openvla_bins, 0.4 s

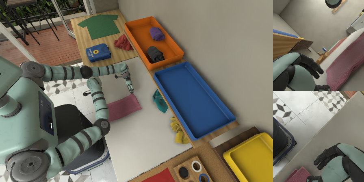R -272 83 961, 20 90 39, -29 -33 90, 25, tips 13 21 104, 18 59 105, 3 58 105. L -45 3 1010, 23 89 40, -36 -31 88, 25, tips 13 -21 104, 18 -58 105, 3 -58 105. Base. Camera 1696, 1 -51 -86

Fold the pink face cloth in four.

131 123 112 154 141 159 96 128 127 128 128 130 128 128 129 128 109 98 118 158 93 110 90 128 129 128 128 126 128 128 126 128 128 128 128
